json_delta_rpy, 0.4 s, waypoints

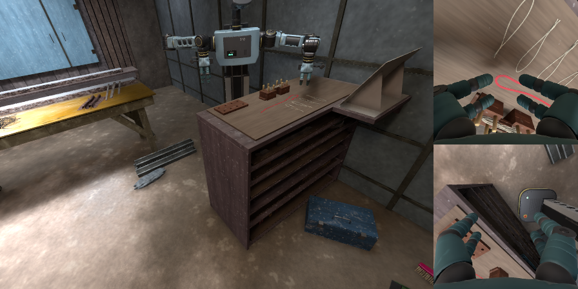R 399 -215 1028, 0 0 -100, -100 0 0, 89, tips 18 -53 131, 19 53 131, -19 53 131, -19 -53 131. L 464 386 967, -1 -1 -100, 94 -34 0, 34, tips 19 25 110, 19 -25 110, -19 -25 110, -19 25 110. Base. Camera 1682 -66 1403, -82 -8 -57, -4 100 -8

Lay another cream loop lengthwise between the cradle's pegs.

{"right": {"thumb": {"thumb_x": 0.0, "thumb_y": 0.1, "thumb_z": -0.1}, "index": {"index_x": 0.0, "index_y": -0.2, "index_z": -0.1}, "middle": {"middle_x": 0.0, "middle_y": 0.4, "middle_z": -0.1}, "ring": {"ring_x": 0.0, "ring_y": -0.5, "ring_z": 0.5}}, "left": {"position": {"x": 28.2, "y": 69.9, "z": -27.8}, "rotation": {"roll": 0.2, "pitch": -0.5, "yaw": -33.7}, "grip": 0.31, "thumb": {"thumb_x": 0.0, "thumb_y": 0.2, "thumb_z": 0.0}, "index": {"index_x": 0.0, "index_y": -0.8, "index_z": -0.2}, "middle": {"middle_x": 0.0, "middle_y": 0.1, "middle_z": -0.1}, "ring": {"ring_x": 0.0, "ring_y": -0.1, "ring_z": -0.1}}}
